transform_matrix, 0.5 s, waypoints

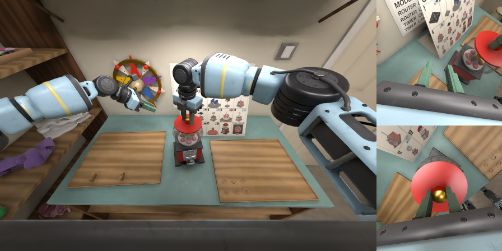R 537 1 260, 1 -2 -100, -60 -80 1, 29. L 621 177 265, 36 -61 -70, -87 -50 -1, 30. Base. Head 0 44. Camera 120 -1 628, 72 0 -70, 0 -100 0
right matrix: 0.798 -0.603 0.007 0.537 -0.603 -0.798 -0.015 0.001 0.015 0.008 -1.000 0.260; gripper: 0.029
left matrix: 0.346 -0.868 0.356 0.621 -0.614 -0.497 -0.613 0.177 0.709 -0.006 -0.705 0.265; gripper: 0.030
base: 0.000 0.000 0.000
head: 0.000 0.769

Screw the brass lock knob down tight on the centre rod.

right matrix: -0.091 -0.996 0.008 0.537 -0.996 0.091 -0.009 0.002 0.008 -0.009 -1.000 0.260; gripper: 0.022
left matrix: 0.346 -0.868 0.357 0.621 -0.614 -0.497 -0.614 0.178 0.710 -0.007 -0.704 0.265
